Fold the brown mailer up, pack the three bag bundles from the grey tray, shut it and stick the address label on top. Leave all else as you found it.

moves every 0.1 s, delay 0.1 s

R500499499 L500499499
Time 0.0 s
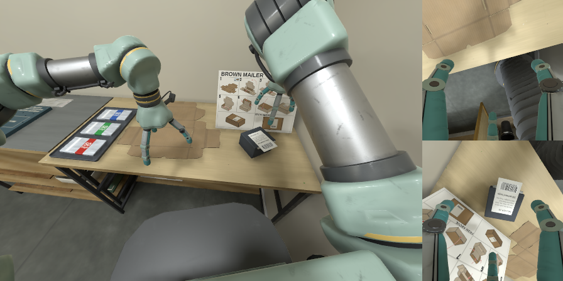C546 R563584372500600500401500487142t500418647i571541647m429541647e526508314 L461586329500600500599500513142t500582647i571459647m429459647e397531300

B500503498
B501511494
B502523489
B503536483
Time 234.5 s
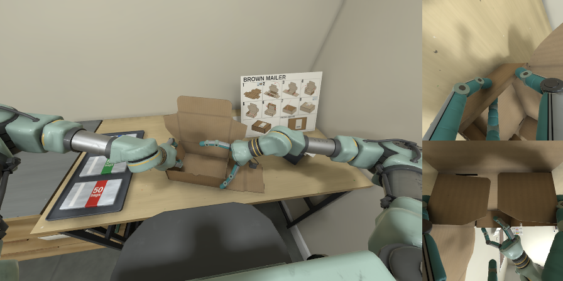C545 R505615333420558514456458420142t500398633i588552633m419547638e618576301 L461620339506582557509443581044t500554647i509496645m477488650e391548300

R499499502t501502501
R499499502t501502501
R499498502t501501501
Rt501501500
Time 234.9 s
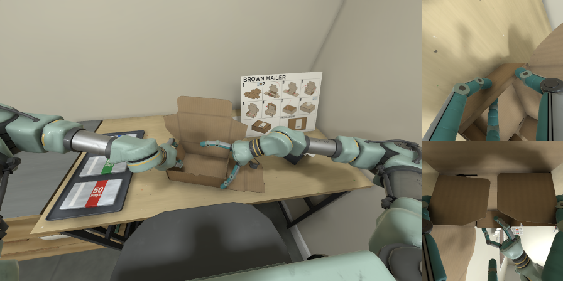C545 R505615333420558514456459420142t500399633i589552633m419547639e618576301 L461620339506582557509443581044t500553647i509495645m476488650e392548300

R498498502t501500500
Rt501501500i491497506
Rt501500501
Rt501501501
Rt501501500
Rt501501500
Rt501500500
Rt501500500i490497506
Rt501500500 Lt500501500i491502495m501500500
R498498502t501501501 Lt500501500i499500500m501500500
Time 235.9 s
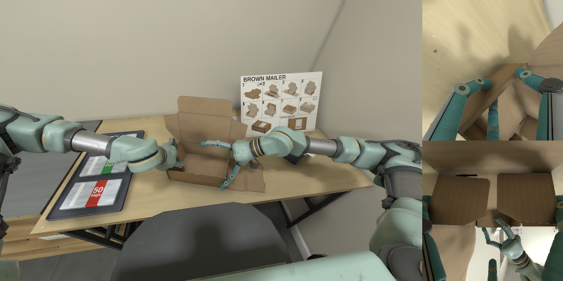C545 R505615333420558514456459420142t500399633i587552634m419547639e618575301 L461620339506582557509443581045t500554647i510496645m476488650e392548300

R499498502t501501501i492497506 Lt500501500i501499500m499499500
Rt501501501 Lt500502500i501498499m497498500
R501498501t501501501i494496505 Lt500504500i499497498m496497501
Rt501501501 Lt500504500i498497497m495497501
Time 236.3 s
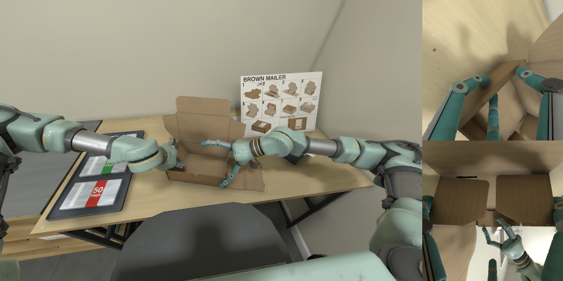C545 R506615334420558515456459421142t500399633i585551636m419547639e619576300 L462620338507582557510443581054t500557647i517493647m473486651e392547300

R501498500t501501501i496497503 L501497498498502498500t500502500i497497494m493495500
Rt501505503i493496504m503498502 L501494498495505494500t500498500i496498494m493495499
Rt501505503 L501489499491509488500t500495500i495498494
Rt501504503m503498502 L500484499487513482500t500494500i494499495m498498500e464503469
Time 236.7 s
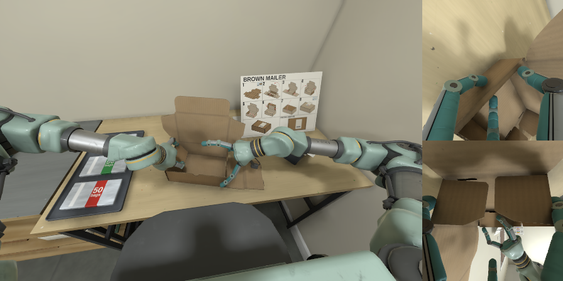C545 R506615333420558515455459421142t500400634i584550636m421546640e619576300 L462618338514584552511446584061t500556647i519491643m466482650e387548297

Rm502499501e498498503 L497477500484514477500t500494500i493500496m501500500e461505465
Rt500504502i494496504m502499501 L493469501482512475500t500493500i516488503m496497496e464512464
L491466502481506476500t500497500i512491502m500499496e473518472
Rt500505503i494495505m503499501 L491471500479496481500t500489499i500499499m513506493
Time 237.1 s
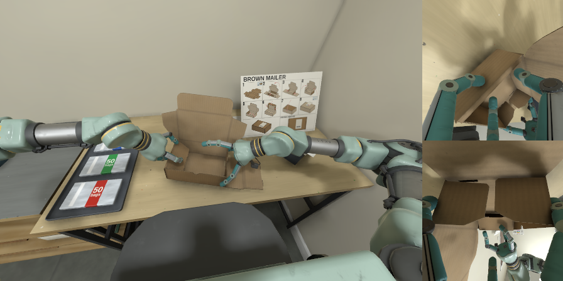C545 R506614334420557516455459421142t500401635i582549637m423544641e619575301 L461609338543585531510461592066t500549647i529483645m465481648e375551285

Rt500506504i494495505m503498502 L493479499479487487500t500479496i483511493m524513489
Rt500507504i494494504m504498502 L495487498479481492500i483511494m521512491
Rt500508505i493493505m505497503 L496491497480479495500t500503500i514492504m486492503
Rt500513508i488489508m510494506 L496493497479477497500
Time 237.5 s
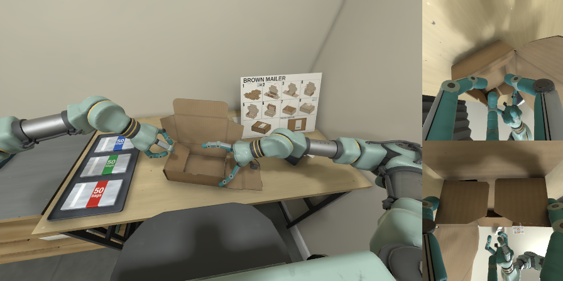C545 R506616334420557516455459421142t500404637i579548639m428542644e619575300 L459605338550585517485488598043t500536645i523487643m477487643e374553284

Rt500514508i488489508m511494505 L496494498478475498500
Rt500515507i486488508m511493505 L497495499478474498500
Rt500515507i486486508m509494503 L498496500477474497500
Rt499516507i486485508m508495502 L499498500477475496500
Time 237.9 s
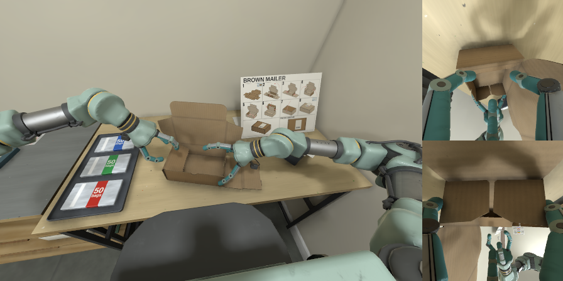C545 R506616334420557516455459421142t500407640i576549641m439535649e619575300 L458604337548587510459512591070t500543646i537479646m463479646e376552286

Rt499517507i485482508m507496502 L500499501477475495500
Rt499518507i484481508m506497501 L501500501477476495500
Rt499518507i483480509m506497501 L502500502476476494500
Rt499519507i483479509m506497501 L504502503476476493500
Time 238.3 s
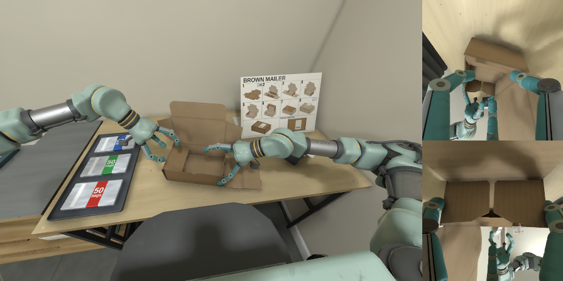C545 R506616334420557516455459421142t500407640i576548641m446531651e619575300 L458604338552585500437538567070t500543646i537478646m463478646e378553288

Rt499520507i482478509m505497501 L504503504477477493500
Rt499520507i481477509m505497501 L504504504479479493500
Rt498519507i483477508m502499500 L504505503480480494500e504509505
Rt498515506i488480507m495503499 L505506502481481494500
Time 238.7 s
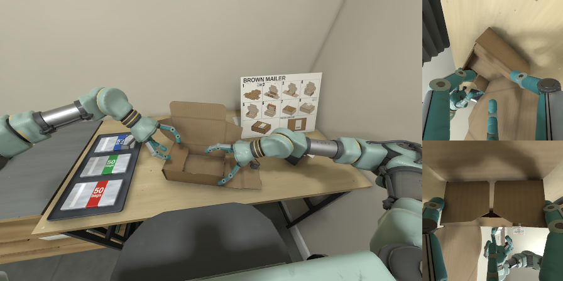C545 R506615334420557516455459421142t500407640i576548641m452528652e619575300 L460605339560580493427558536070t500543646i537478646m463478646e379557290

Rt498513505i492482506m490506498 L506510501483483494500
Rt498511505i495484506m488507498 L508516501488487495500
Rt500505503i497501502m484509496 L509521500492492497500
Ri500508500m487508497 L506517498496496499500
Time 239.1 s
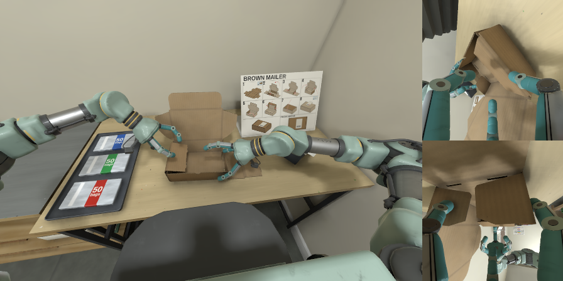C545 R506614334420557516455459421137t500418645i570534647m439535649e619574301 L462607341566575491426566512064t500535644i537478646m463478646e380559290

L504512497t500510503
Lt500516505
Lt500520505
L500499499500500500500t500523505
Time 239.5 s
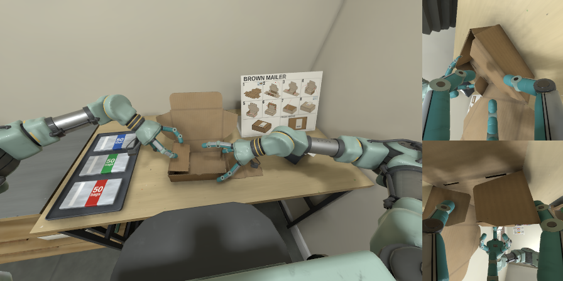C545 R506614334420557516455459421142t500419646i569541647m431540647e619575301 L463608341566575491426566510062t500531642i537478646m463478646e380560291

Lt500525505
Lt500527505
Lt500525503
Lt500525502
